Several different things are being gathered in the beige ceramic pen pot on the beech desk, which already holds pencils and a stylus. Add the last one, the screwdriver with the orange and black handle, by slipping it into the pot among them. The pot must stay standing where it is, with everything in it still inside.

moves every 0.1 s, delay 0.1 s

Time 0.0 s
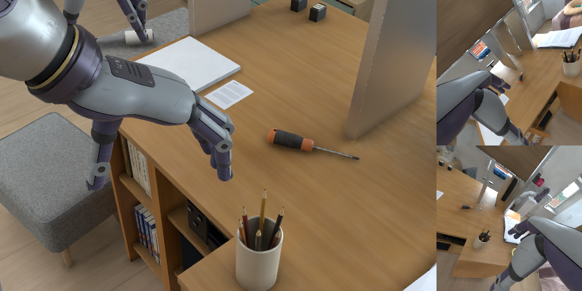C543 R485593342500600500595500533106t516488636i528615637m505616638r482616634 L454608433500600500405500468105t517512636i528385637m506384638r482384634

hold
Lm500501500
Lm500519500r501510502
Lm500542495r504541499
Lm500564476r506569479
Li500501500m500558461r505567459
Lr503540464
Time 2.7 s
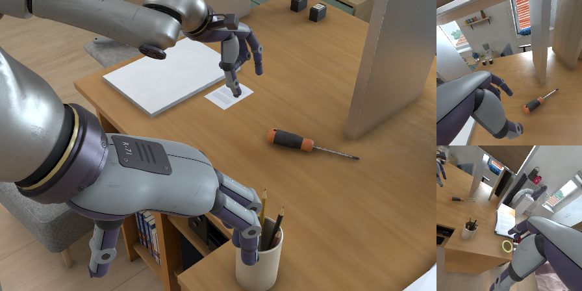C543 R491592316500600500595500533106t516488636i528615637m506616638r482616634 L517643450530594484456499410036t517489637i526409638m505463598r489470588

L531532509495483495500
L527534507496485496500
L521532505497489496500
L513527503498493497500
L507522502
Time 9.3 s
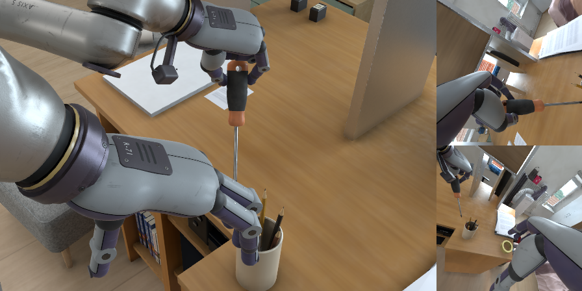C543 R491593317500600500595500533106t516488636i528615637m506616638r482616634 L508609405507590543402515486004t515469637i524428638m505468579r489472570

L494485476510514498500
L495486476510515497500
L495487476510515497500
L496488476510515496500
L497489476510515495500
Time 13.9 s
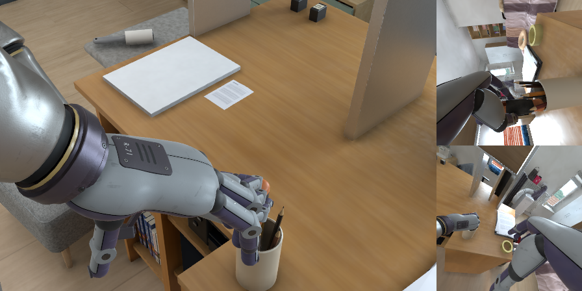C543 R491593316500600500595500533106t516488636i528615637m506616638r482616634 L515641374563549561425519563004t515469637i524428638m505468579r489472570

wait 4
Lt508469489i498531486
Lt504487497i499514496
Lt500501500i500499500
Li500499500
Lt500501500i500498500
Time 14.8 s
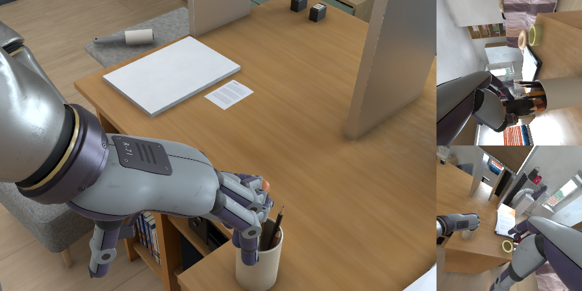C543 R491593316500600500595500533106t516488636i528615637m506616638r482616634 L515641374563549561425519563006t515471637i524428638m506468579r489472570

Lt500501500i500499500
Lt500504500i500497500m500500501r500500501
Lt501511499i501490499m500499509r500499509
Lt502509500i501491500m500498513r500499512
Li500495500m500498513r500499512
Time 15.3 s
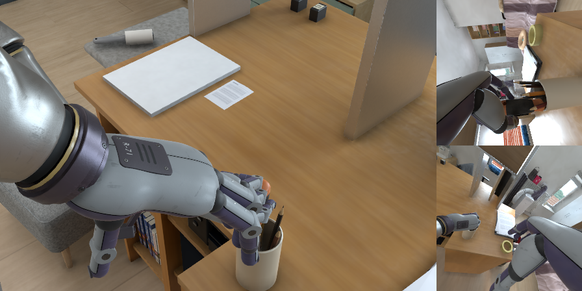C543 R491593316500600500595500533106t516488636i528615637m506616638r482616634 L515641374563549561425519563011t515474637i525423638m505468580r489472571

Lt501501500m500497510r500498509
L499494500i500501500m500498507
L498486500m500498504r500499503
L494475498
L489466497m500499501r500500501
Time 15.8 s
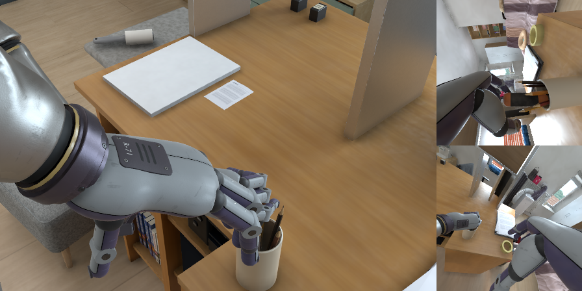C543 R491593316500600500595500533106t516488636i528615637m505616638r482616634 L515638374563549561425519563024t516481637i525416638m506464598r489470587

L483462496
L481464495
L482471495
L485480496
L491489497
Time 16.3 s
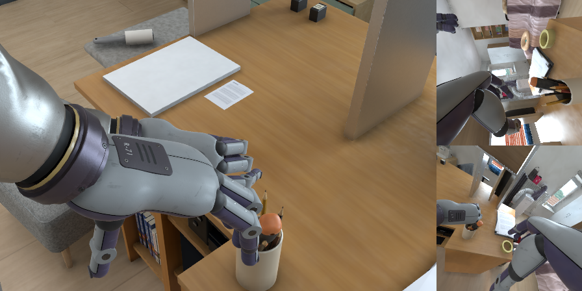C543 R491593316500600500595500533106t516488636i528615637m505616638r482616634 L506620372563549560425519563024t516481637i525417638m505463598r489470588

L496496499
hold
hold
hold
hold
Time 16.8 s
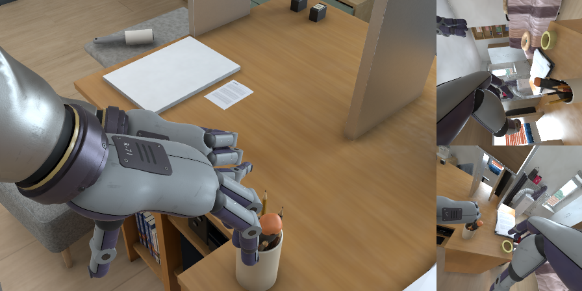C543 R491593316500600500595500533106t516488636i528615637m505616638r482616634 L504617371563549560425519563024t516481637i525417638m506463598r489470588

hold
hold
hold
hold
hold
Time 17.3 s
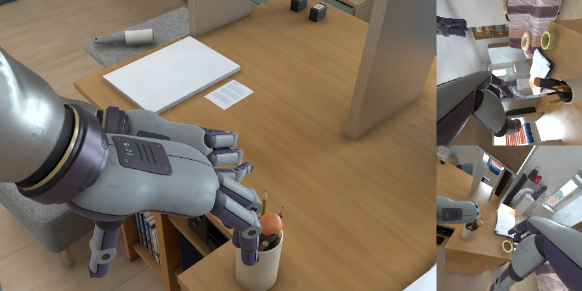C543 R491593316500600500595500533106t516488636i528615637m505616638r482616634 L504617371563549560425519563024t516481637i525417638m505463598r489470588

done
